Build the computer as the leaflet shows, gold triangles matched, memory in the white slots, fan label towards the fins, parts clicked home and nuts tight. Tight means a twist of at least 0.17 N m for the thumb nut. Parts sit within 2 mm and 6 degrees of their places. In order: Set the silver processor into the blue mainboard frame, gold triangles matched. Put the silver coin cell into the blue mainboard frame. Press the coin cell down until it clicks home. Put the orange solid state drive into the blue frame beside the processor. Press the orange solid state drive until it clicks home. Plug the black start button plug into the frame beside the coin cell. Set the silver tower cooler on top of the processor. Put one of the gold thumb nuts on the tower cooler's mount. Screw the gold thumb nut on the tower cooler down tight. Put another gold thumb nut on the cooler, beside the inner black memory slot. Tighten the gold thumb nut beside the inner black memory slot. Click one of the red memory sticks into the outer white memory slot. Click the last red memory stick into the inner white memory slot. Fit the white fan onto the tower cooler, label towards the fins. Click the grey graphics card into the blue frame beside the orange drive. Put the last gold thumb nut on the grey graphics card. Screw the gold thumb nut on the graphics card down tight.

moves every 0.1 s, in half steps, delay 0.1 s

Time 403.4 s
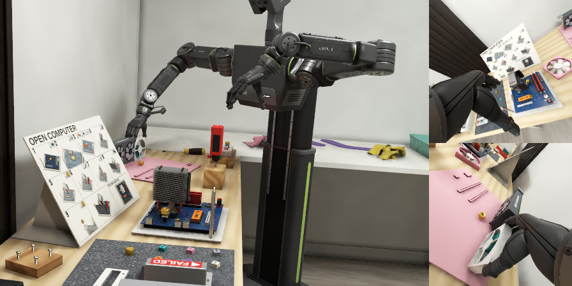C512 R421609756500600501464501407080t513492603i518592602m504590605r490585602l477585587e467516816 L521543589500600500597500523081t513510603i518411604m503410605r489410602l476412586e616505609

Rt502549495
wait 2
Rt509548495i499466504m500475500r499513497l497508495
Rt510547495r499514496l497509494
Rt510547495r499514496
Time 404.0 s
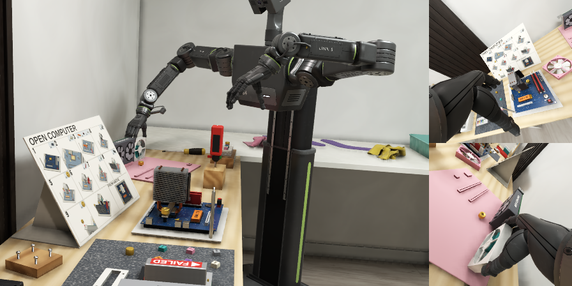C512 R421609756500600501465501406080t516492603i517592602m503591605r489591601l475589585e467516816 L521543589500600500597500523081t513510603i518411604m503410605r489410602l476412586e616505609

Rt504547496
Rt496546496
R503504500497500500500t490545496i501466505m502476500
Rt489545496m503476500
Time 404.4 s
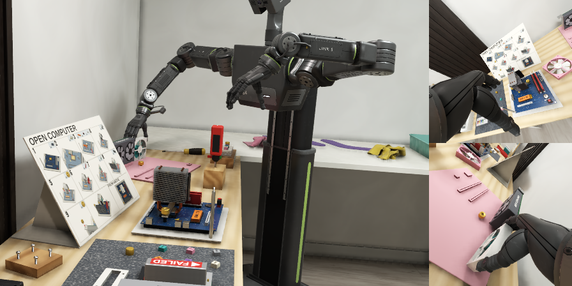C512 R421609756500600502465501406080t523493604i516593601m502591605r489601598l474593582e467516816 L521543589500600500597500523081t513510603i518411604m503410605r489410602l476412586e616505609

hold
hold
hold
R503494500
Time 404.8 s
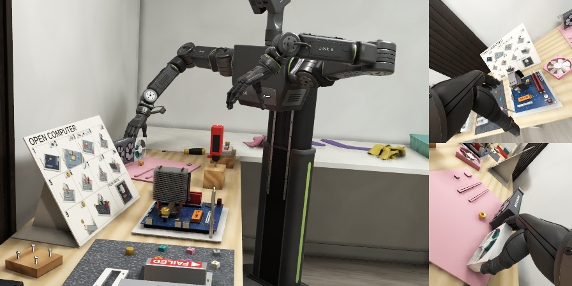C512 R421609756500600501465501406080t516494604i518593601m505592605r489601598l474593582e467516816 L521543589500600500597500523081t513510603i518411604m503410605r489410602l476412586e616505609

R502486501
R502474501
R501464498
R502448497
